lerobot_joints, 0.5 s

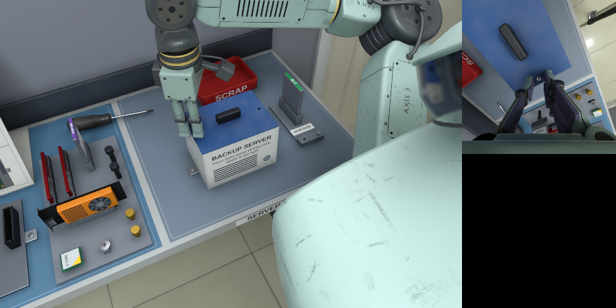R joints 45 115 -65 114 124 -100 19, 578 133 133, 0 0 -100, -85 52 0, 18. Torso joints 561. Camera 104 249 611, 60 -24 -77, -42 -91 -4
{"j1.pos": 44.9, "j2.pos": 115.2, "j3.pos": -65.1, "j4.pos": 113.8, "j5.pos": 123.6, "j6.pos": -100.3, "j7.pos": 19.1, "grip.pos": 15, "t1.pos": 560.9}

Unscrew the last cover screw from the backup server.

{"j1.pos": 46.3, "j2.pos": 115.4, "j3.pos": -65.2, "j4.pos": 113.7, "j5.pos": 123.8, "j6.pos": -100.0, "j7.pos": 88.2, "grip.pos": 15, "t1.pos": 560.2}
